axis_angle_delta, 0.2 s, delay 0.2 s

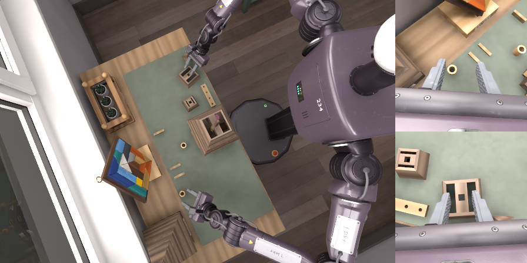R 476 -324 105, 47 32 -82, 56 -83 0, 34. L 576 289 205, 57 -34 -75, -52 -86 -1, 48. Base. Camera 503 125 1191, -2 -11 -99, -99 16 0

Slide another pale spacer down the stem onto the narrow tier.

right position: 0.0 0.0 0.0; rotation: 0.97 0.21 0.15 0.1
left position: 1.3 1.6 -8.1; rotation: -0.27 -0.22 0.94 3.2
base: 0.0 0.0 0.0
